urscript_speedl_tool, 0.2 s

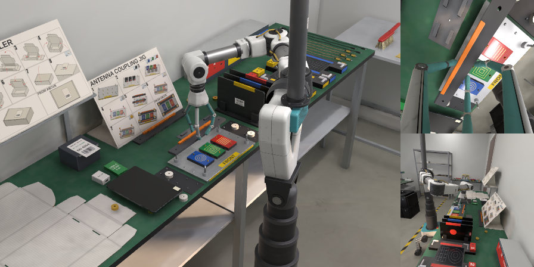R -5 1304 1976, 5 100 -4, 79 -6 -61, 45, tips 0 -35 200, 22 14 199, -22 13 199. Base. Camera 1368, 0 55 84, 100 0 0

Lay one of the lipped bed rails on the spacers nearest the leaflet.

speedl(in_tool([0.000, -0.001, 0.011, -0.01, -0.01, 0.00]), a=5)
rq_move(212)
set_thumb([0.000, 0.000, 0.000])
set_index([0.000, 0.000, 0.000])
set_middle([0.000, 0.000, 0.000])
set_base([0.000, 0.000, 0.00])
